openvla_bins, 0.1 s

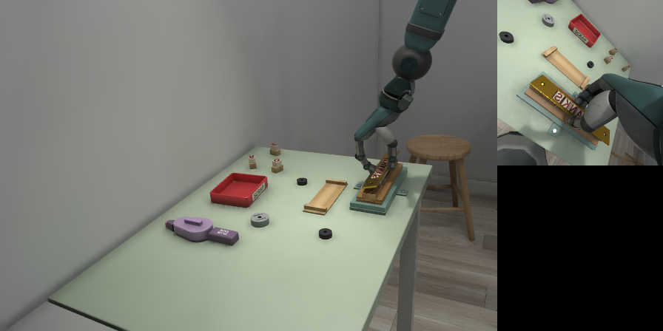R 296 2 989, 32 92 22, -80 14 58, 26, tips 15 25 124, 21 66 126, 4 66 126. Base. Camera 473, -10 -92 -39

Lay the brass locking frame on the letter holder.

128 129 128 131 126 133 31 128 128 128 128 128 128 128 128 128 128 128 128
